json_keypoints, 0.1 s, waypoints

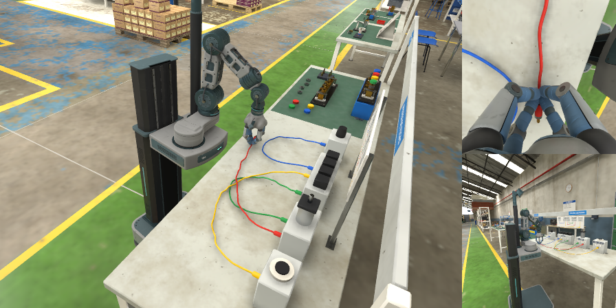R 273 236 37, 0 0 -100, -91 41 0, 2, tips 0 -8 154, 13 0 158, 0 13 157, -11 0 158. Base. Camera 919 -820 866, -47 65 -60, 77 64 8
{"arm": {"points": [272.4, 235.9, 157.2, 282.8, 231.3, 37.3, 263.0, 240.2, 37.2], "thumb": [0.0, -8.2, 154.4], "index": [12.5, 0.0, 158.0], "middle": [0.0, 12.5, 157.5], "ring": [-11.2, 0.0, 158.0]}, "base": [0.0, 0.0, 0.000]}

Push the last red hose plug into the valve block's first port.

{"arm": {"points": [278.9, 228.2, 177.2, 288.5, 224.0, 57.3, 270.3, 232.2, 57.2], "thumb": [0.0, 24.7, 125.5], "index": [-40.9, 0.0, 98.4], "middle": [0.0, -39.5, 100.5], "ring": [41.6, 0.0, 97.9]}, "base": [-0.1, 0.0, 0.000]}
